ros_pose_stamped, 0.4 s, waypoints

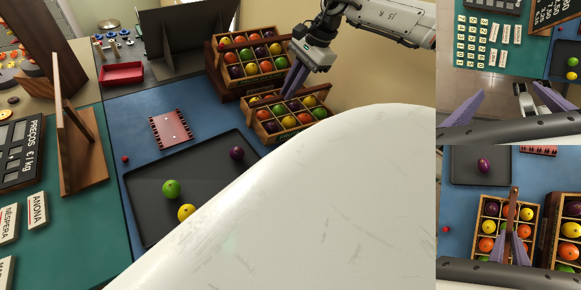R 369 -564 108, 13 14 -98, 93 -37 7, 17. L 364 249 280, 0 0 -100, 0 -100 0, 128. Base. Head -42 52. Camera 126 -50 514, 46 -41 -79, -67 -74 0
right_pose: {position: {x: 0.3692, y: -0.5640, z: 0.1084}, orientation: {x: -0.823, y: -0.560, z: -0.093, w: 0.022}}
right_gripper: {position: 0.0168}
left_pose: {position: {x: 0.3639, y: 0.2486, z: 0.2795}, orientation: {x: 1.000, y: 0.001, z: 0.000, w: 0.000}}
left_gripper: {position: 0.1280}
base: {forward: 0.0000, left: 0.0000, turn_left: 0.000}
head: {pan: -0.732, tilt: 0.908}

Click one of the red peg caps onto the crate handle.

right_pose: {position: {x: 0.3693, y: -0.5640, z: 0.1094}, orientation: {x: -0.822, y: -0.561, z: -0.093, w: 0.022}}
right_gripper: {position: 0.0308}
head: {pan: -0.730, tilt: 0.908}
